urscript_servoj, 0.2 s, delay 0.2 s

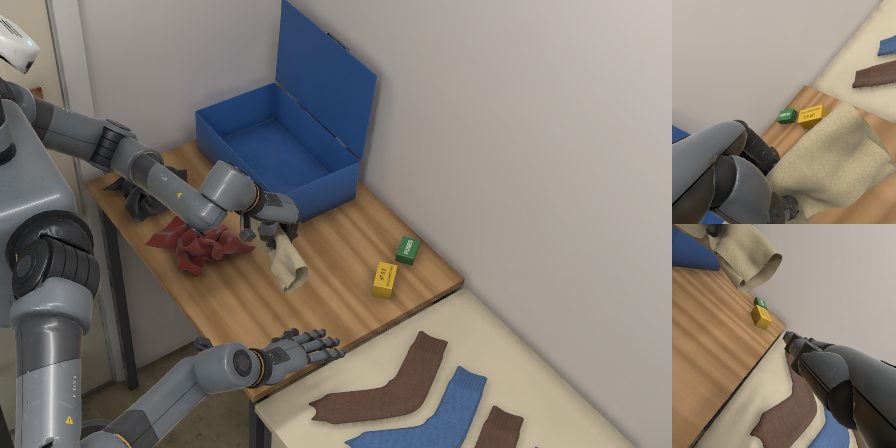R joints -46 66 -3 137 5 -30 52, 392 -327 892, 21 2 -98, 97 13 21, 29, tips 58 103 74, 34 144 95, 6 153 102, -22 144 97. L joints 47 14 -63 105 12 -101 68, 509 -88 969, 2 11 -99, -100 10 -1, 0, tips 17 -39 122, 24 -54 124, 6 -53 124, -14 -61 120. Torso joints 695. Base. Camera -135 -1134 2242, 43 57 -70, 84 -54 7
servoj([-0.7959, 1.1443, -0.0597, 2.3832, 0.0795, -0.5213, 0.8993]) # right
rq_move(178) # right
set_thumb([0.058, 0.103, 0.074]) # right
set_index([0.034, 0.144, 0.095]) # right
set_middle([0.006, 0.153, 0.102]) # right
set_ring([-0.022, 0.144, 0.097]) # right
servoj([0.8279, 0.2432, -1.0923, 1.8296, 0.2019, -1.7598, 1.1953]) # left
rq_move(255) # left
set_thumb([0.017, -0.039, 0.122]) # left
set_index([0.024, -0.054, 0.124]) # left
set_middle([0.006, -0.053, 0.124]) # left
set_ring([-0.014, -0.061, 0.120]) # left
set_torso([0.695])
set_base([0.000, 0.000, 0.0000])

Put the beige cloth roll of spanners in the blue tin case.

servoj([-0.7970, 1.1438, -0.0593, 2.3835, 0.0787, -0.5208, 0.8992]) # right
set_index([0.033, 0.144, 0.095]) # right
servoj([0.8297, 0.2949, -1.0334, 1.8524, 0.2137, -1.7633, 1.1630]) # left
set_thumb([0.019, -0.051, 0.118]) # left
set_index([0.023, -0.044, 0.120]) # left
set_middle([0.006, -0.050, 0.122]) # left
set_ring([-0.014, -0.060, 0.120]) # left
